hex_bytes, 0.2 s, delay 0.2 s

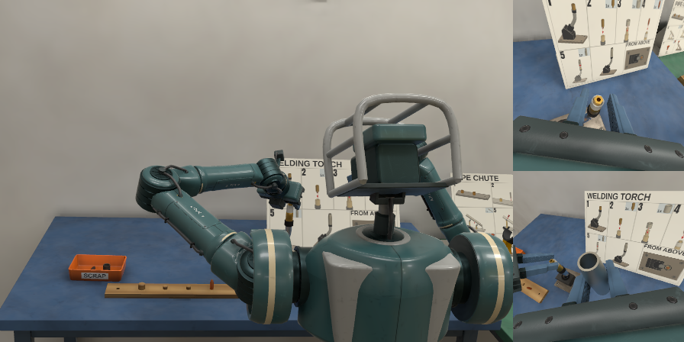R 296 470 1651, -51 54 67, 79 -1 61, 25. L 122 551 1644, 34 60 73, 90 0 -43, 31. Base. Camera 766, 1 27 96, 100 -5 0

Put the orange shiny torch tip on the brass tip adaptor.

800800800800800800FFF7D67E36B780A7C27DFC8B800800800
